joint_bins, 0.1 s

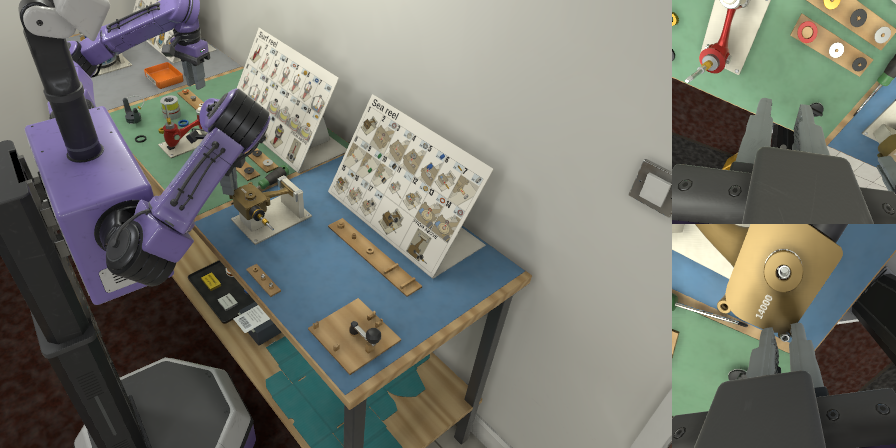R joints 130 -5 61 101 -31 -68 145, 357 93 116, 0 0 -100, -69 -73 0, 15. L joints 99 84 106 112 -19 -149 116, 405 403 257, 0 0 -100, 42 -91 0, 24. Torso joints 716. Base. Camera -10 -1050 1043, 38 64 -67, 86 -51 0

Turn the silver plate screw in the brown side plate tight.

118 133 135 128 118 119 91 40 128 128 128 128 128 128 128 64 128 128 128 128
